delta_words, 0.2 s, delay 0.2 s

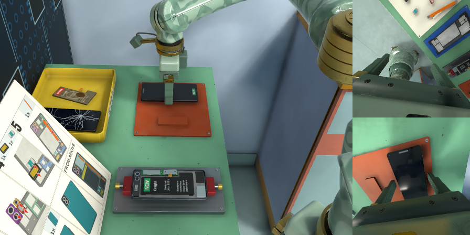R 2 586 755, 1 100 -1, -2 1 100, 83. L 176 432 163, 0 100 0, -58 0 81, 110. Base. Camera 612, 3 67 74, 100 -4 0

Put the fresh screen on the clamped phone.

R right 0 tipaway 0 close 22 L right 0 B500500500
